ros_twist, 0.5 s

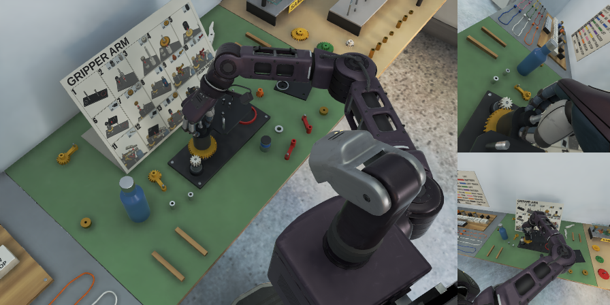R 521 4 143, 7 -5 -100, -9 99 -5, 20, tips 13 22 105, 20 54 105, 5 54 105, -8 36 47, -18 35 42. Base. Camera -52 250 1022, 46 -26 -85, -50 -87 0

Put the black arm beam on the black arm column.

twist: {linear: {x: 0.001, y: 0.000, z: -0.002}, angular: {x: 0.01, y: 0.00, z: -0.02}}
gripper: {position: 0.027}
thumb: {thumb_x: -0.005, thumb_y: -0.059, thumb_z: 0.019}
index: {index_x: 0.004, index_y: 0.034, index_z: 0.008}
middle: {middle_x: 0.001, middle_y: 0.030, middle_z: 0.009}
ring: {ring_x: 0.000, ring_y: 0.000, ring_z: 0.000}
little: {little_x: 0.000, little_y: 0.000, little_z: 0.000}
cmd_vel: {linear: {x: 0.000, y: 0.000}, angular: {z: 0.000}}
